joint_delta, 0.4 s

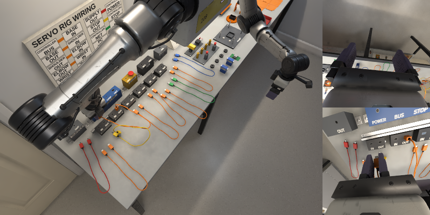R joints -26 78 -97 116 -38 -46 121, -177 -415 928, -10 0 -100, 2 100 0, 15. L joints 11 25 -32 104 27 -99 36, 403 197 944, 0 0 -100, 0 -100 0, 94. Torso joints 571. Base. Camera 339 -601 1760, -32 40 -86, 79 61 0

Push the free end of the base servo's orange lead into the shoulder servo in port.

R457404498317249413715485 L500500500500499500500500 B500500500
